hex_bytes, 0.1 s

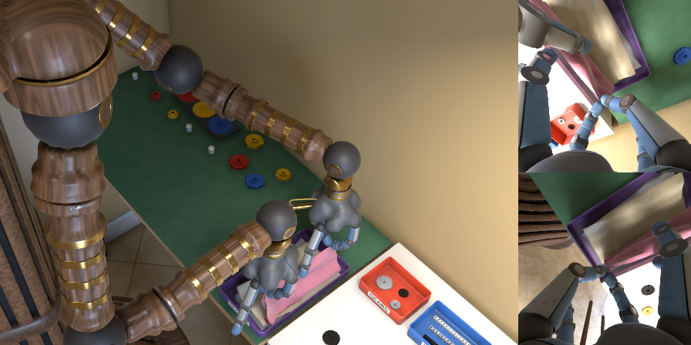R 56 1394 860, -3 100 5, 83 5 -56, 0, tips 0 -9 177, 115 0 177, 1 10 177, -123 0 175. L 212 1394 1000, 1 100 -5, -80 4 59, 0, tips 0 4 177, 115 0 177, 0 -15 177, -116 0 177. Base. Camera 2297, 2 75 66, 100 -3 0

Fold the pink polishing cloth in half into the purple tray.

8157CD83E800800800FFF8008008008008008008008008008008008007EE83D834800800800FFF800800800800800800800800800800800800800800800
